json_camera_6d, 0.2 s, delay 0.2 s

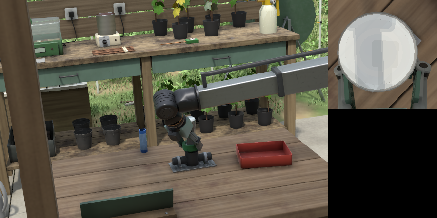R 90 120 1835, 38 59 71, 83 12 -54, 57. Base. Camera 770, -7 -95 -31
{"arm": {"position": [0.090, 0.120, 1.835], "rotation": [0.402, -0.799, 0.447, 0.835, 0.119, -0.538], "gripper": 0.057}, "base": [0.000, 0.000, 0.000]}

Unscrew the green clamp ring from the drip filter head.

{"arm": {"position": [0.092, 0.119, 1.835], "rotation": [-0.366, -0.766, 0.528, 0.914, -0.188, 0.360], "gripper": 0.047}, "base": [0.000, 0.000, 0.000]}
